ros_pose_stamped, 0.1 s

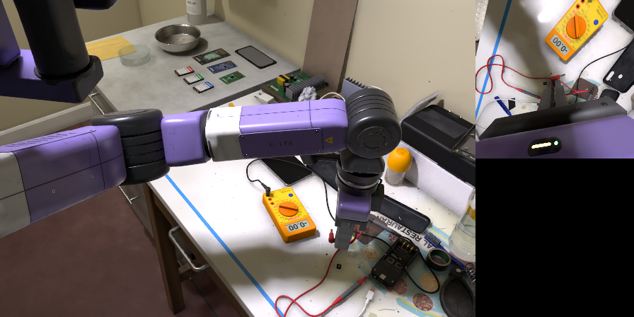R 736 401 46, 1 1 -100, 6 100 1, 6. Camera 640 -107 667, -13 74 -66, 98 18 -1
pose: {position: {x: 0.7365, y: 0.4014, z: 0.0464}, orientation: {x: 0.029, y: 1.000, z: 0.006, w: 0.003}}
gripper: {position: 0.0059}

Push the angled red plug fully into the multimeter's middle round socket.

pose: {position: {x: 0.7300, y: 0.4084, z: 0.0606}, orientation: {x: -0.049, y: 0.997, z: 0.043, w: 0.030}}
gripper: {position: 0.0000}
